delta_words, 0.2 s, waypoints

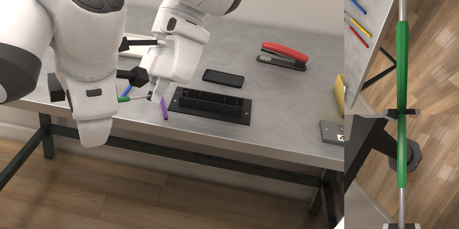R -2 387 638, -26 82 -51, -33 42 85, 7. L -129 378 584, -19 86 47, 32 51 -80, 8. Camera 516, 5 56 83, 100 -8 0

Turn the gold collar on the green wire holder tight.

R left 1 down 1 tipnear 8 tipright 3 close 7 L down 1 near 1 tipaway 9 tipleft 3 close 8
